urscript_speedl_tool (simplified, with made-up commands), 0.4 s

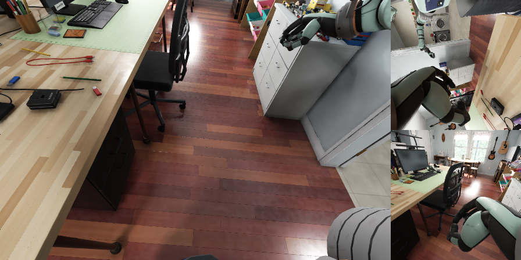R 227 182 436, -65 76 1, 2 0 100, 0, tips 14 32 89, 16 45 91, 6 38 53. L -548 180 95, -9 64 76, -99 0 -12, 20, tips 13 -17 91, 14 -62 92, 5 -37 62. Base. Head -24 38. Camera 482, 7 77 64, 100 -9 0

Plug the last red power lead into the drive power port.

right: speedl(in_tool([0.006, -0.004, 0.001, 0.00, 0.00, 0.00]), a=5)
right: rq_move(255)
right: set_thumb([0.011, 0.054, -0.037])
right: set_index([0.011, -0.048, -0.035])
right: set_middle([0.000, -0.001, -0.002])
left: speedl(in_tool([0.004, 0.005, -0.002, 0.00, 0.00, 0.00]), a=5)
left: rq_move(193)
left: set_thumb([0.000, 0.000, 0.000])
left: set_index([0.000, 0.000, 0.000])
left: set_middle([0.000, 0.000, 0.000])
set_base([0.102, -0.029, 0.021])
set_head([0.00, 0.00])
